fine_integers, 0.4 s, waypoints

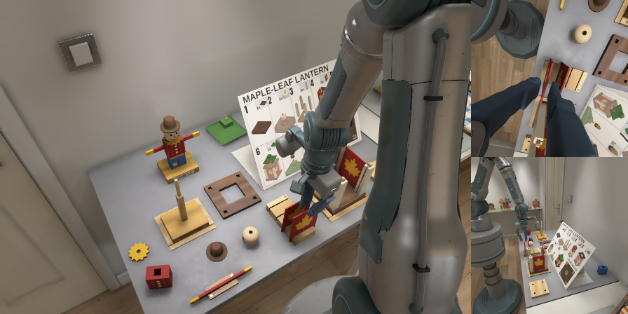R 331 -204 146, 1 -1 -100, 99 -12 1, 17. Base. Camera 39 240 852, 54 -41 -73, -61 -79 -1
33130,-20412,14555,23467,20768,11,1700,0,0,0

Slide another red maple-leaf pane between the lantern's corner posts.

32860,-20370,10227,23469,20773,10,1700,13,20,1
